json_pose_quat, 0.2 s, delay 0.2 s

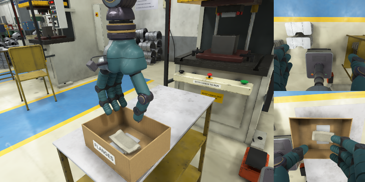R 455 -708 888, 1 0 -100, -5 -100 0, 78, tips 0 -54 232, 37 52 234, 0 51 235, -37 52 234. L 653 -5 1032, 0 0 -100, 0 -100 0, 202, tips 0 120 232, 37 -117 234, 0 -117 234, -37 -117 234. Camera 813 -346 1169, -70 -60 -39, -64 77 -4
{"right": {"position": [0.455, -0.708, 0.888], "rotation": [0.002, 1.000, -0.027, 0.007], "gripper": 0.078, "thumb": [0.000, -0.054, 0.232], "index": [0.037, 0.052, 0.234], "middle": [0.000, 0.051, 0.235], "ring": [-0.037, 0.052, 0.234]}, "left": {"position": [0.653, -0.005, 1.032], "rotation": [0.001, -1.000, 0.000, 0.002], "gripper": 0.202, "thumb": [0.000, 0.120, 0.232], "index": [0.037, -0.117, 0.234], "middle": [0.000, -0.117, 0.234], "ring": [-0.037, -0.117, 0.234]}}

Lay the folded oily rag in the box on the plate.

{"right": {"position": [0.425, -0.672, 0.942], "rotation": [-0.003, 1.000, -0.026, 0.001], "thumb": [0.000, -0.054, 0.233], "index": [0.037, 0.052, 0.235], "middle": [0.000, 0.052, 0.235]}, "left": {"position": [0.652, -0.005, 1.032], "rotation": [0.000, -1.000, 0.000, 0.000]}}
